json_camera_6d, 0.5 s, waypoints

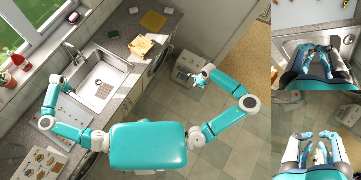R 444 -42 1295, 2 35 94, 85 -50 17, 26, tips 0 -20 123, 20 0 123, 0 20 123, -20 0 123. L -508 7 1387, 2 35 94, -100 7 -1, 8, tips 0 9 123, 12 0 123, 0 -12 123, -9 0 122. Base. Camera 1438, -3 -35 -93
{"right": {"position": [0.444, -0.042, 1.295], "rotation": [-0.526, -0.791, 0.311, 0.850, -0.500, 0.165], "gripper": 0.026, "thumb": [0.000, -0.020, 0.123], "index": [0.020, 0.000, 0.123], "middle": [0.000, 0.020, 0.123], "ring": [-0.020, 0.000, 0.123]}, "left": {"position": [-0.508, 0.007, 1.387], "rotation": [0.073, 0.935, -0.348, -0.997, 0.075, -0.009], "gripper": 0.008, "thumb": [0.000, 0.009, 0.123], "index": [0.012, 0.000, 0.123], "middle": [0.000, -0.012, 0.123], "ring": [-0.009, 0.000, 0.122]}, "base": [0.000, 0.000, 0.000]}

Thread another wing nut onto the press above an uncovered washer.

{"right": {"position": [0.444, -0.042, 1.295], "rotation": [-0.526, -0.792, 0.310, 0.850, -0.500, 0.166], "gripper": 0.027, "thumb": [0.000, -0.020, 0.123], "index": [0.020, 0.000, 0.123], "middle": [0.000, 0.020, 0.123], "ring": [-0.020, 0.000, 0.123]}, "left": {"position": [-0.423, -0.068, 1.310], "rotation": [0.281, 0.898, -0.338, -0.960, 0.270, -0.081], "gripper": 0.000, "thumb": [0.000, -0.006, 0.113], "index": [-0.011, -0.002, 0.108], "middle": [0.001, 0.012, 0.108], "ring": [0.010, -0.002, 0.110]}, "base": [0.000, 0.000, 0.000]}
